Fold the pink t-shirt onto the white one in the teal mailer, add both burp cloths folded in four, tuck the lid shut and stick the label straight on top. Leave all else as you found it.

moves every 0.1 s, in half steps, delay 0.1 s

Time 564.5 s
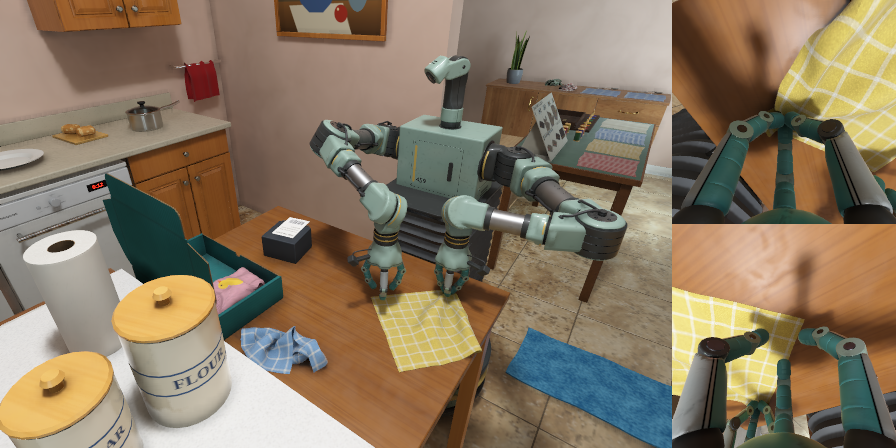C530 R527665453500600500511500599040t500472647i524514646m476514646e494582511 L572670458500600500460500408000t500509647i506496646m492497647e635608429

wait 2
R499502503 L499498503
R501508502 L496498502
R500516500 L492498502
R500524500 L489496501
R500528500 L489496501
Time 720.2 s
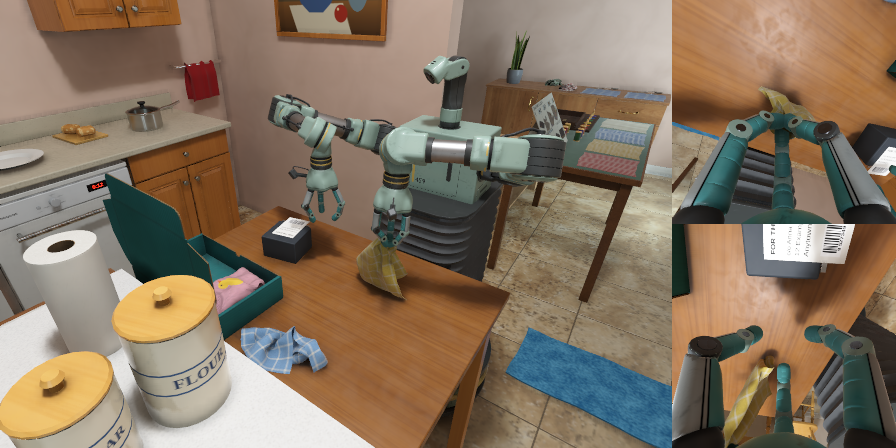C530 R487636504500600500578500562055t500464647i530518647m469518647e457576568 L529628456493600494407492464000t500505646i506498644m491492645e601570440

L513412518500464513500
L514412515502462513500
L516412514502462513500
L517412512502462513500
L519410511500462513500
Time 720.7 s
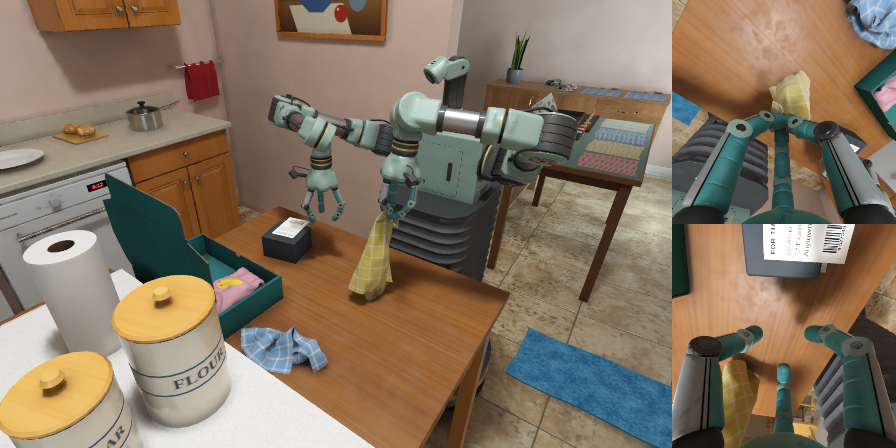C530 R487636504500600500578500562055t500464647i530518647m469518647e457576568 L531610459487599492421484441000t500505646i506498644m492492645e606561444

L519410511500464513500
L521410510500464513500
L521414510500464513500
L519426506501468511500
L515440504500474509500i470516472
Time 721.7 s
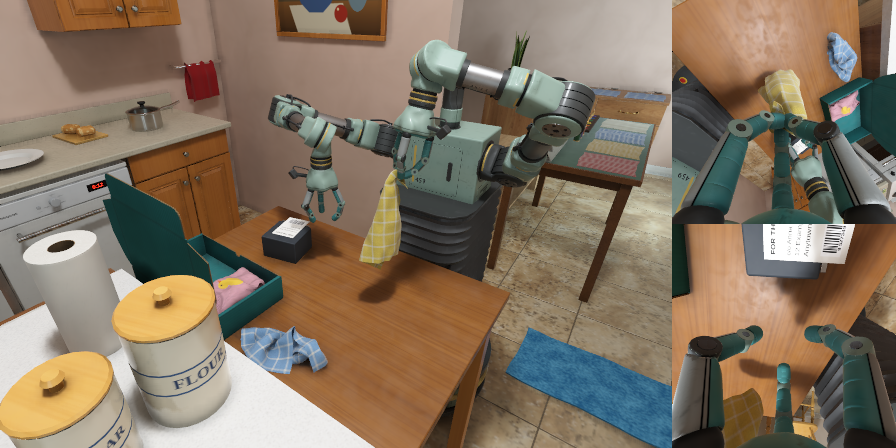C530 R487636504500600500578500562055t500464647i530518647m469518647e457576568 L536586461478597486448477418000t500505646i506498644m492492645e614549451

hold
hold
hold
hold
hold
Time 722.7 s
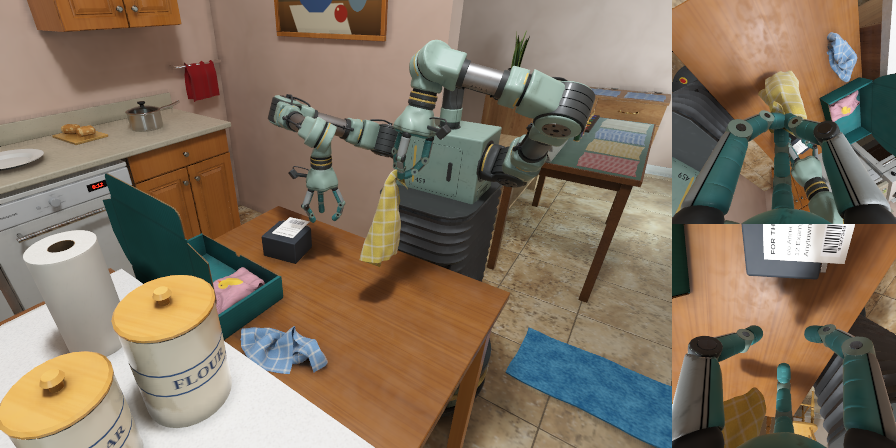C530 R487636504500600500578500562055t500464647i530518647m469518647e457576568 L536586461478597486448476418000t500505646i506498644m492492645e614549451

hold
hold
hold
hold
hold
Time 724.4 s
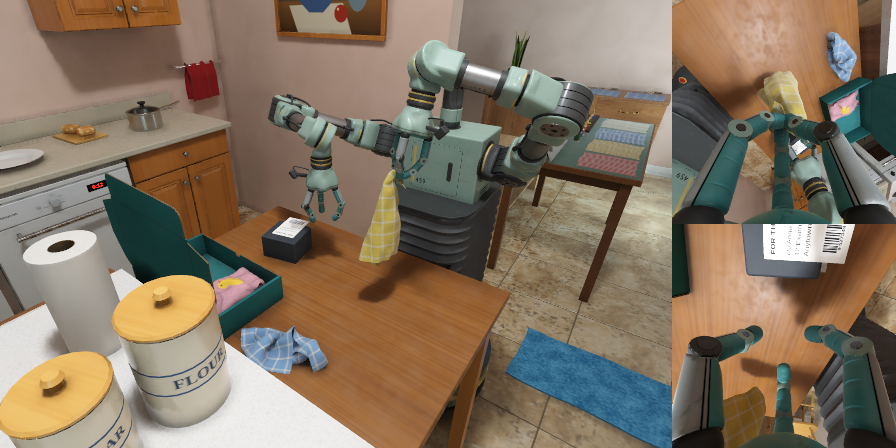C530 R487636504500600500578500562055t500464647i530518647m469518647e457576568 L534586460478597486448476418000t500505646i506498644m492492645e612549451

L421536495
L427548492504500500500
L451564491505500497500
L478578491507500496500
L506584490506500495500
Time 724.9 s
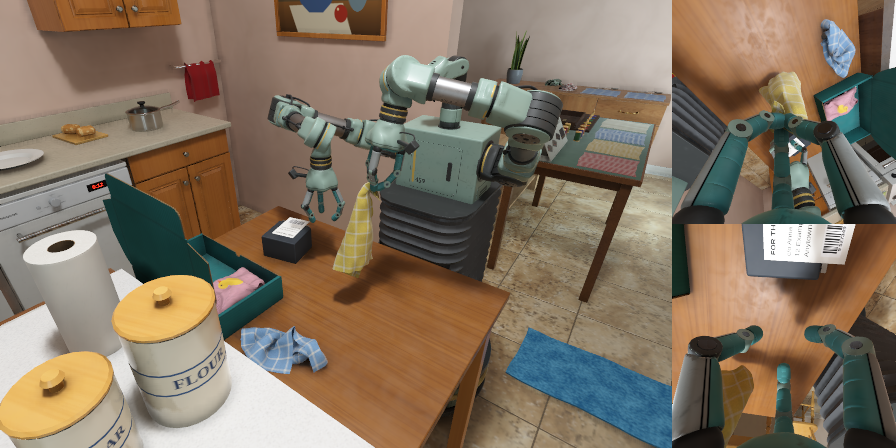C530 R487636504500600500578500562055t500464647i530518647m469518647e457576568 L519595459479597488448479417000t500505646i506498644m492492645e599554451

L525586487508500494500
L538584486506500495500
L547582483506500495500
L555576484507500496500
L563572482507500496500
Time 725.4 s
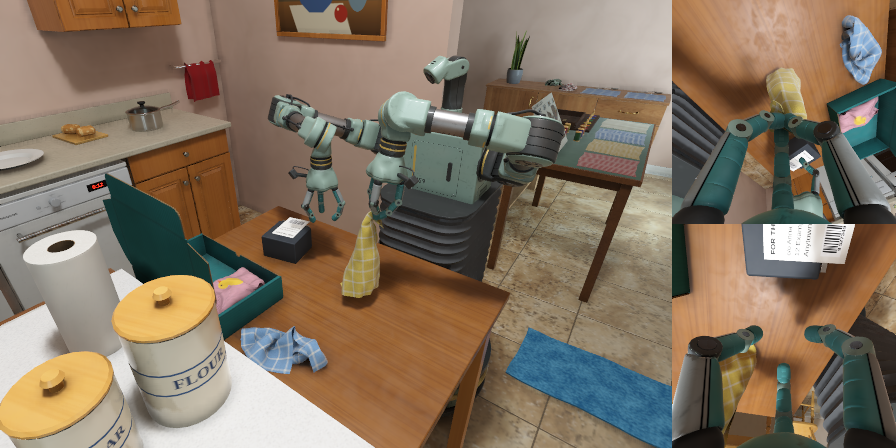C530 R487636504500600500578500562055t500464647i530518647m469518647e457576568 L523612457483598493447485416000t500505646i506498644m492492645e601564444

L567568482507500496500
L570566483505502497500
L572564484505502497500
L571564485506500499500
L571564485
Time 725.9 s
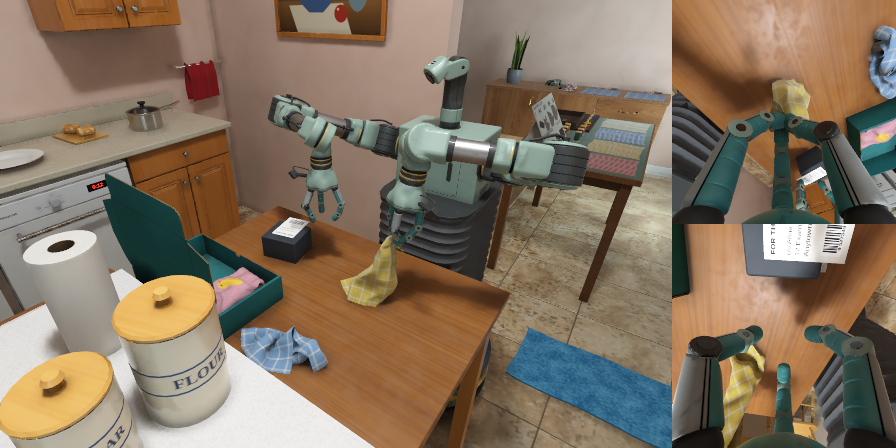C530 R487636504500600500578500562055t500464647i530518647m469518647e457576568 L536627453485599497447490416000t500505646i506498644m492492645e613574436

L568566484504500498500
L568568484504500498500
L566568485
L569566486
L571564485503500501500
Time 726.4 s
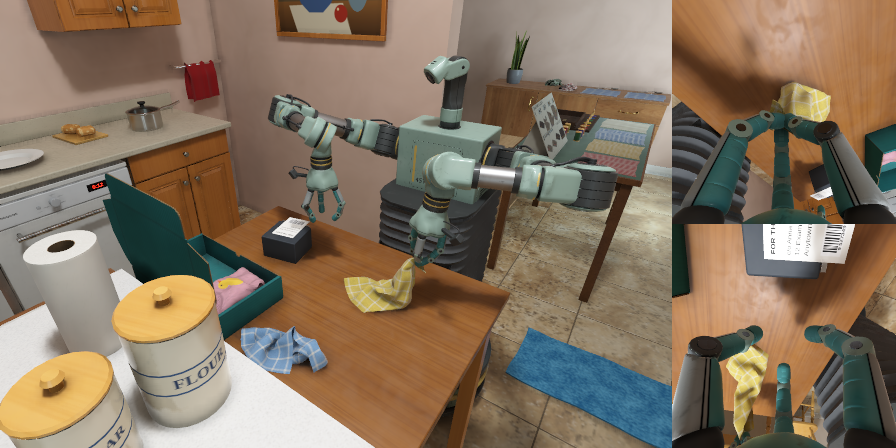C530 R487636504500600500578500562055t500464647i530518647m469518647e457576568 L550641449486599500447493416000t500505646i506498644m492492645e626584432

L573560486
L575558485
L577554484502500499500
L579550483
L569540486502500499500
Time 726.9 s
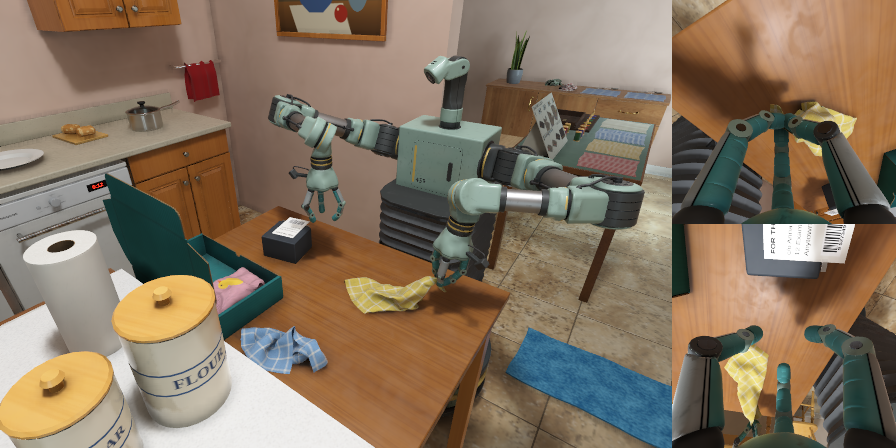C530 R487636504500600500578500562055t500464647i530518647m469518647e457576568 L565654445486599502447494416000t500505646i506498644m492492645e642593431

L555530490
L533518495
L517508498
hold
hold
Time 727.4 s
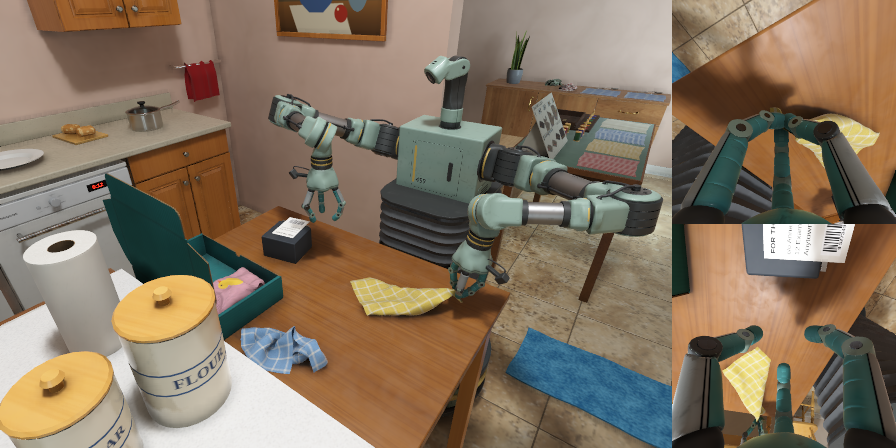C530 R487636504500600500578500562055t500464647i530518647m469518647e457576568 L575661443486599503447495416000t500505646i506498644m492492645e652597432

R501498502
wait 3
L499496503
hold
L499496503
hold
hold
R501496502496500496500t500498500i503501500m498501500 L491482504500498500500
R501494502491498491500 L480464505500494500500
R499492503484496481500i502501500m498501500 L467440505500488500500
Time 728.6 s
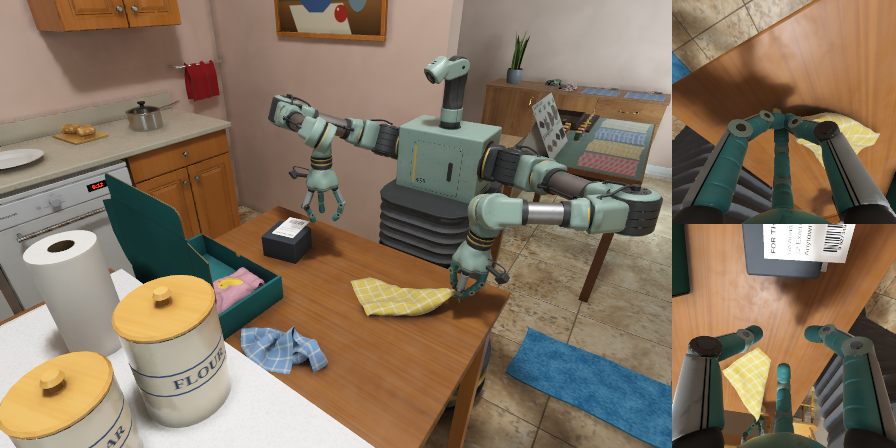C530 R487636504500600500578500562056t500464647i531518647m469518647e457576568 L575660443486599503447495415000t500505646i506498644m492492645e652597432

R500490504479494475500 L457422508498484501500
R500490504477492471500 L451408509498482501500
R501488502476492470500 L452402511498480501500
R503488501474492471500e484540553 L454400512498478501500
R502488499473492469500e487538554 L459402512498476501500
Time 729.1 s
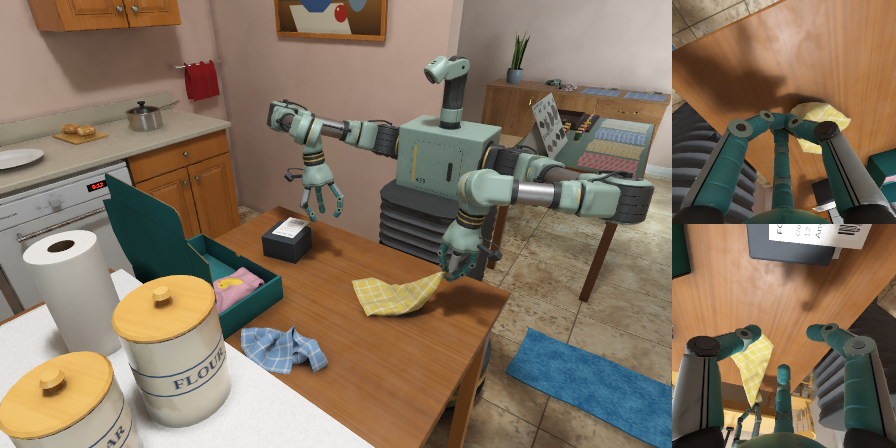C530 R488634503517598487575496566059t500462647i533519647m467519647e454583577 L566645444486599500456494410000t500505646i506498644m492491645e644589432

R504488500471492470500e488542553 L462402513498472501500
R504488498471492470500 L462404514498468501500
R505488497471492470500 L462404514499464503500
R505488497471492470500 L464404513499464503500e456436520
R507488496471492470500 L469402513497464504500
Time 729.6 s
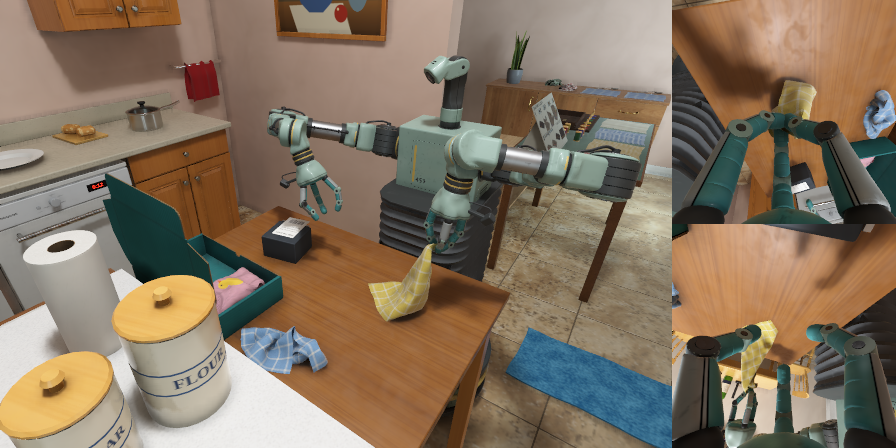C530 R489632502538587470570494571059t500462647i533519647m467519647e451592588 L558626446486599496475493403000t500505646i506498644m492491645e634577434

R508488494471494470500 L473402513497464504500
R508490494472494471500 L480402510497462504500
R508492494472494471500 L487404506497462504500
R508492494472496471500 L496406504497462504500
R510494493471496474500 L500408504496460506500
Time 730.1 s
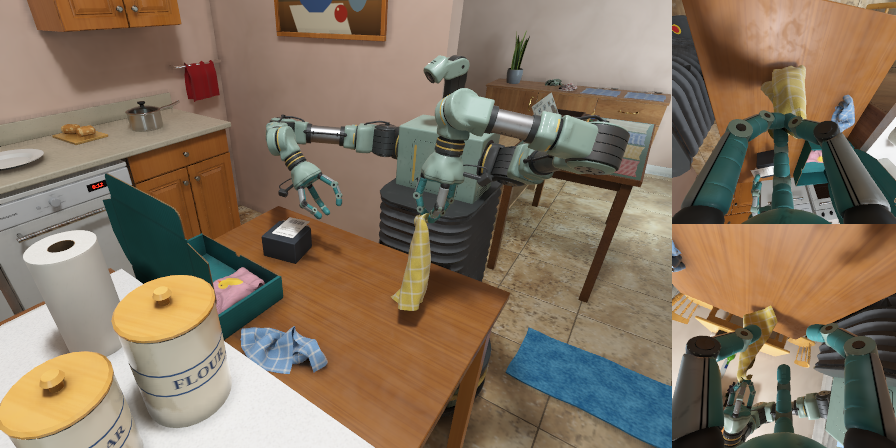C530 R491630501556570456565495576059t500462647i533519647m467519647e451600595 L552606448485598491502491400000t500505646i506498644m492491645e628564439

R512494492471496474500 L504408503495460507500
R511496490472496476500 L504408503495460507500
R513498489474496475500 L504408503495460507500
R513498489474498475500 L504410503496460509500
R513498489478498478500 L503422501496466506500
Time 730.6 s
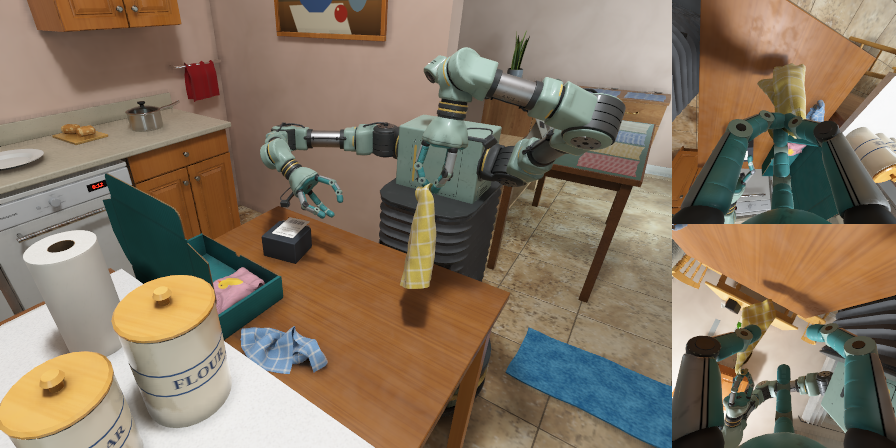C530 R493629498569549447562498578059t500462647i533519647m467519647e451608600 L552588449484597484530489405000t500505646i506498644m493491645e627552446

R510498493482498482500 L503438501498472505500
L503462501
R505498497 L503480501
L503492501498498501500
hold
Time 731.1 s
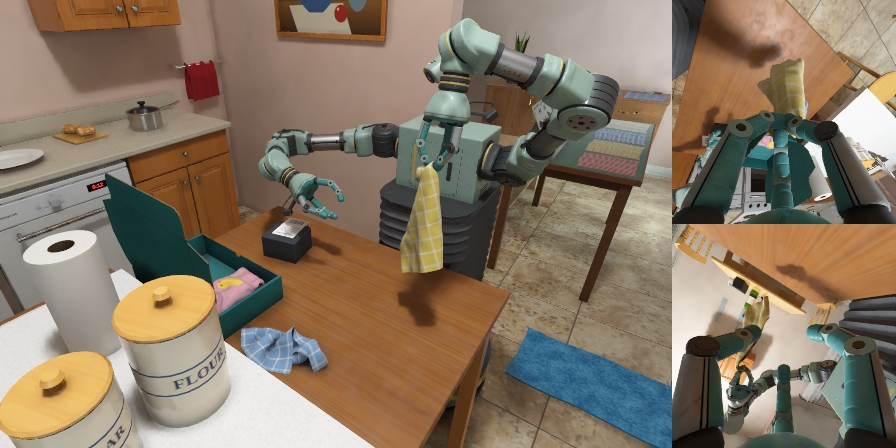C530 R494629497574535443561500579059t500462647i533519647m467519647e451614601 L551576449484597480546489412000t500505646i506498644m493491645e626546452

hold
hold
hold
L504498500
L506500499
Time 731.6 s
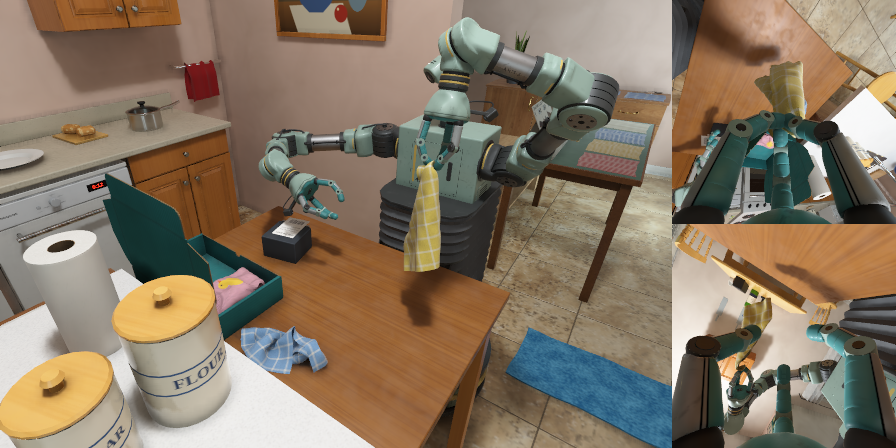C530 R494628497574534443561500579059t500462647i533519647m467519647e451614601 L551576449484596479547489412000t500505646i506498644m493491645e626545452

hold
hold
L504498500
hold
hold
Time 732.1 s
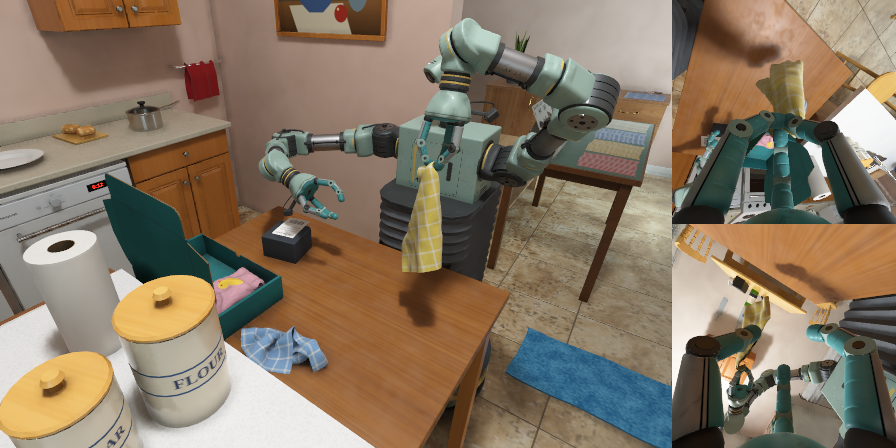C530 R494629497574534443561500579059t500462647i533519647m467519647e451614601 L552576448484596479546489412000t500505646i506498644m493491645e626546452

hold
hold
hold
hold
hold
R510494497499502498500t500502500i499500500m502499500 L503498501500494500500
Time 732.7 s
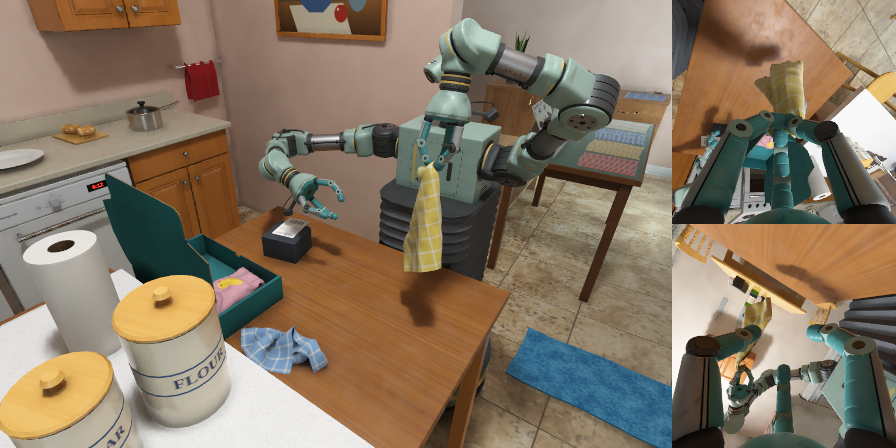C530 R494628497574534443561500579059t500462647i533519647m467519647e451614601 L552576448484596479546489412000t500505646i506498644m493491645e626546452

R520492495499504498500t500508498i489494497m511494497 L502498504500486500500
R531490491499506498500t500503500i497498500m503498500 L498498505500478500500
R538488487497508499500t500507498i490494497m509495497 L496498506500472500500
R546486484497510499500t500516495i481489492m519489492 L496498506500468500500
R546486481497512499500t500499501i502501501m498501501 L496498506501466502500
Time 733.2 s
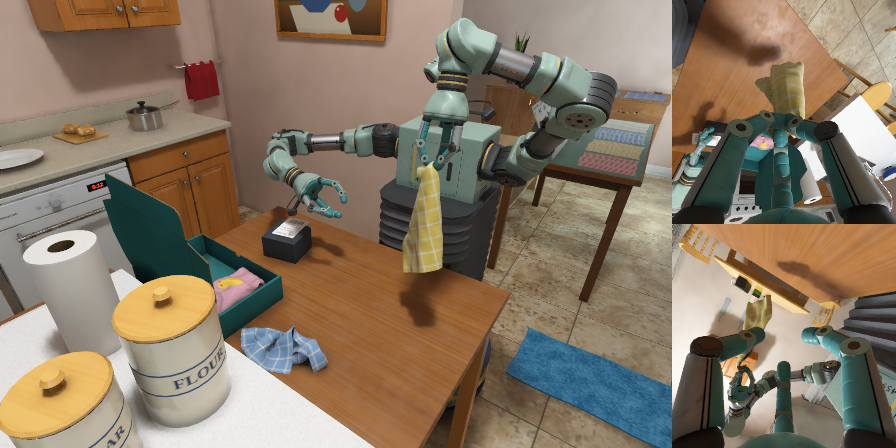C530 R498627495573533441563500578047t500468646i527515646m473515646e451614600 L551576449487597478555489417000t500505646i506498644m493491645e624545453

R548486480499512498500 L496498506500464500500
R546486481499510498500 L496498506500464500500
R547488483499510498500 L496498504498464501500
R546488481499510498500 L496498506500466500500m530523471
R548488480497512499500 L496498506500466500500
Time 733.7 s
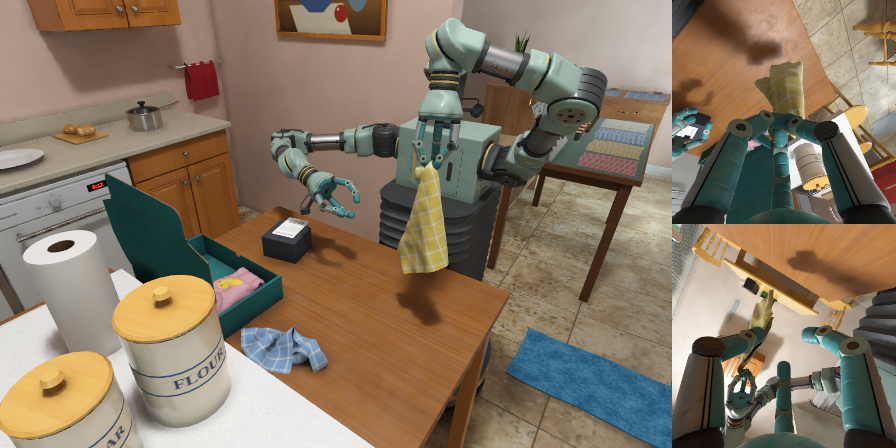C530 R507625491569532435569500573049t500467647i528516647m472516646e451612598 L550576450492597475574489433000t500505646i506499644m493491645e620543455

R548488480497512499500 L496496506500466500500
R548488480497512499500e495464469 L496498504498464501500
R550488479499510498500e498456461 L496498504499464503500
R550488479499512498500e498446461 L496498506501466502500
R550488479499512498500e501438457 L496498506500466500500
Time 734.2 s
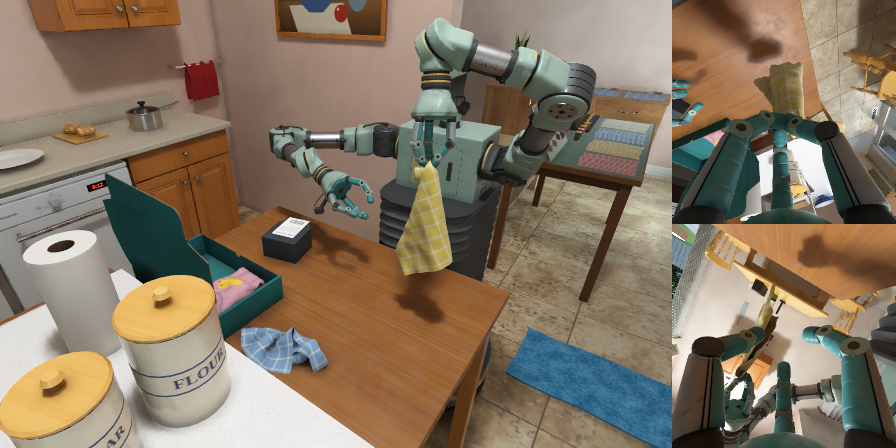C530 R516623486564531429574500567050t500467647i528516647m472516647e450607592 L549576451499596474588489454000t500505647i506499644m494491645e616541457

R548488480497510499500e504444453 L496498506500468500500
R546490484499508498500e504472453 L496498506500470500500
R546490484499508498500e500508455 L496498504500472500500
R546490481499510498500e499540449 L496496504500470500500
R547490478497512499500e500558442 L496498504500468500500
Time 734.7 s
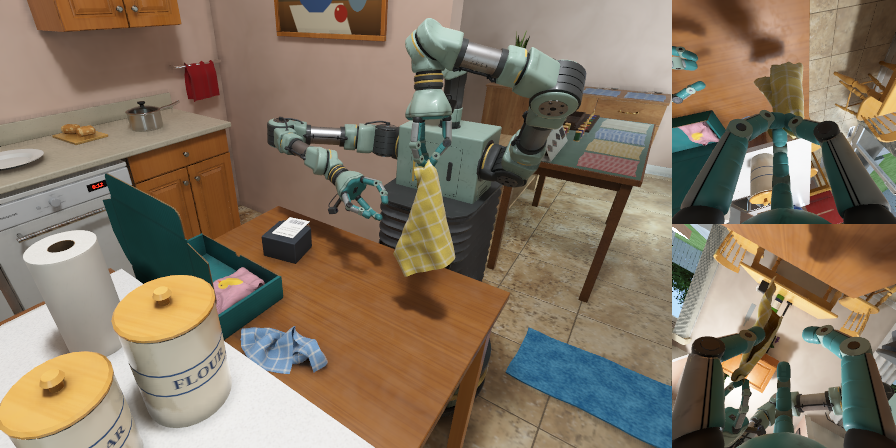C530 R525622482559530425579500562050t500467647i528516647m472516647e450599584 L548576452504597474596489475000t500505647i506499644m494490645e612540459

R548488476497514499500 L496496506498466501500
R546488477497512499500 L496498506498468501500
R539488480497510499500 L498498505500472500500
R529490486497508499500 L499498503500480500500
R519494493 L501498502500488500500
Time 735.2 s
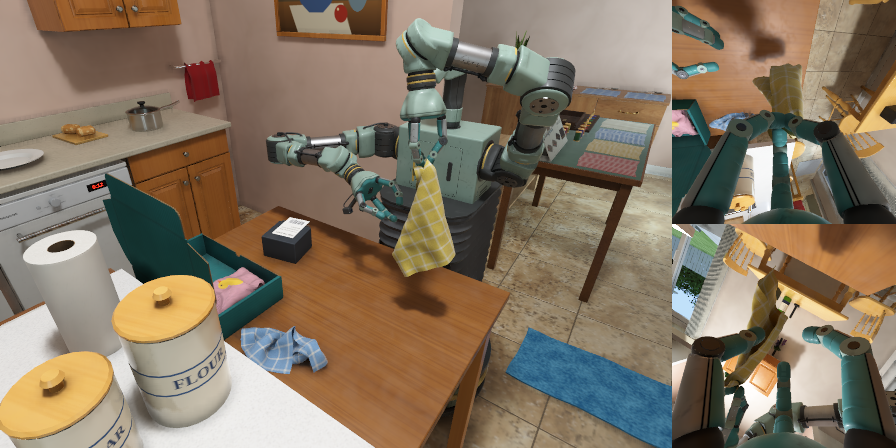C530 R534620477553528420583500555050t500467647i528516647m472516647e451609572 L546576453510596476599489497000t500505647i506499644m494490645e608539461

R510496497
hold
hold
hold
hold
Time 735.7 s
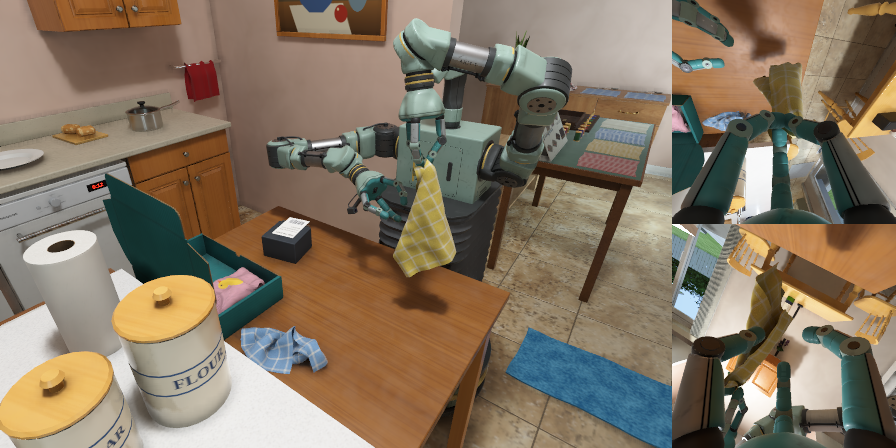C530 R535620476551528419584500554050t500467647i528516647m472516647e452611568 L546576453511596476599489502000t500505647i506499644m494490645e607539462

hold
hold
hold
hold
hold
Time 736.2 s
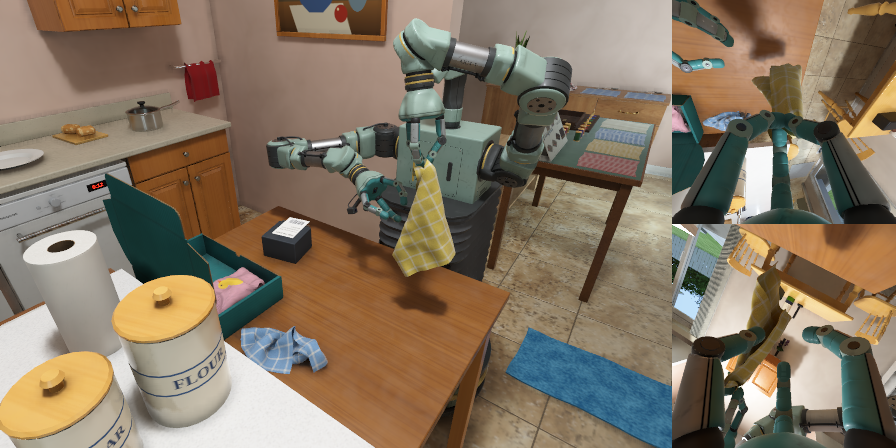C530 R535620476551528419584500554050t500467647i528516647m472516647e452611568 L546576453511596476599489502000t500505647i506499644m494490645e607539462

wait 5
R503498501496498504500
R504500498491494509500
R503500496486490516500
R503500492480486523500
R502500490476486528500e498484501
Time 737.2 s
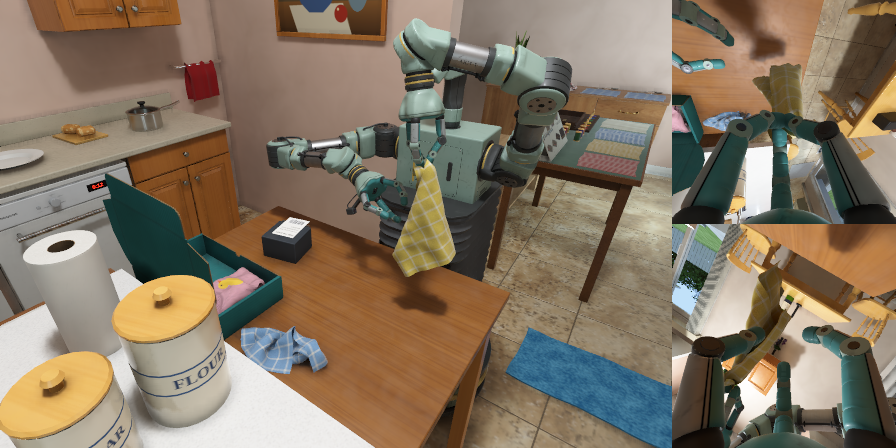C530 R535620476552526419583506556050t500467647i528516647m472516647e452611569 L546576453511596476599489502000t500505647i506499644m494490645e607539462

R503502487474484529500e499482498
R506502486474484529500
R507502483474484529500
R508502480474484529500e502496486
R508502480474484529500e504496482
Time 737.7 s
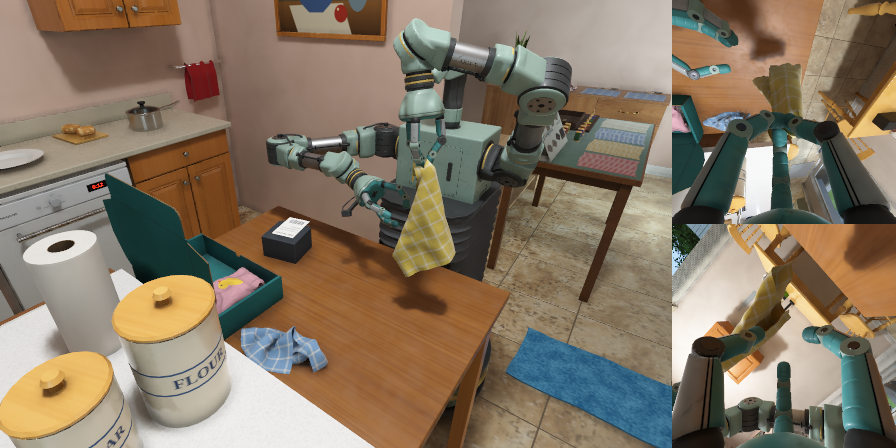C530 R536620473556523421573532561050t500467647i528516647m472516647e452608568 L546576453511596476599489502000t500505647i506499644m494490645e607539462

R509502478474484529500e504496480
R509504478476484528500e504494478
R510502475474484529500
R512502474474484529500
R512502471474484529500
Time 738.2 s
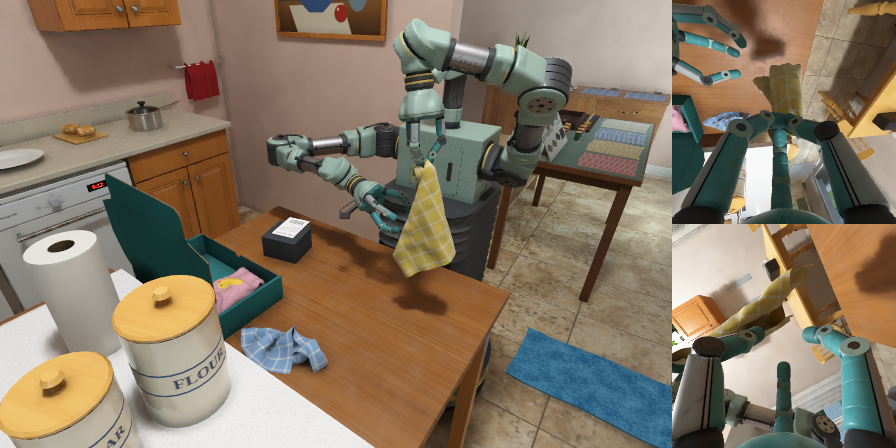C530 R537621468561521424556556561050t500467647i528516647m472516647e453607564 L546576453511596476599489502000t500505647i506499644m494490645e607539462

R514504470473486527500
R518504469474488524500
R521506467477490521500e512516461
R523504466479492520500e517520458
R526504467480492519500e515518459
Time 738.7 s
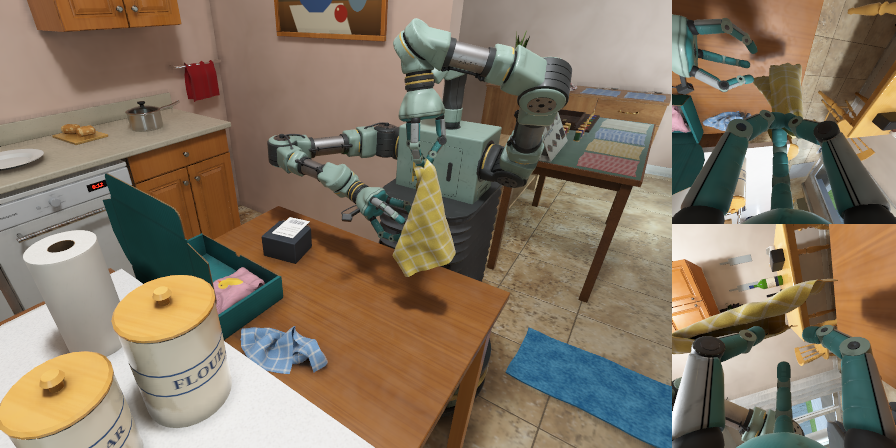C530 R540622462565519426538575553050t500467647i528516647m472516647e455605557 L546576453511596476599489502000t500505647i506499644m494490645e607539462

R527502469481494516500e514518462
R530504471484494513500e518522460
R533502472e518520460
R534500474e521522458
R536502478e521522461
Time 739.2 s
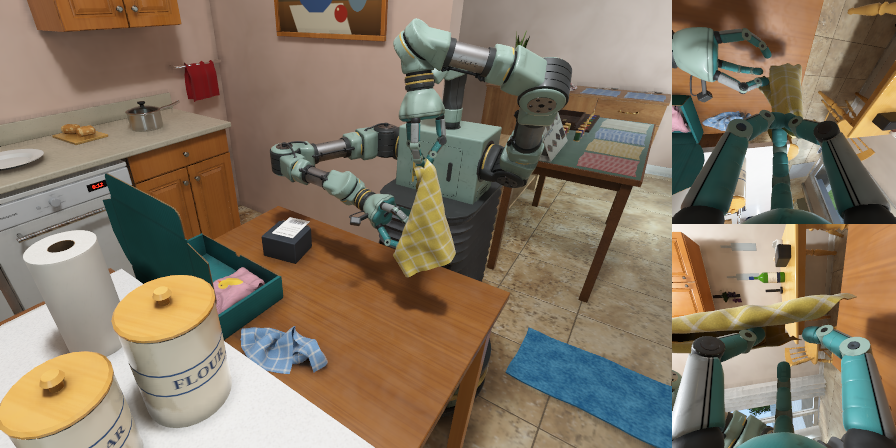C530 R545623455566517427528585545050t500467647i528516647m472516647e458610549 L546576453511596476599489502000t500505647i506499644m494490645e607539462

R537500479e520520463
R532500484e518516469
R525500487e514510475
R516498492e510508484
Re506504490
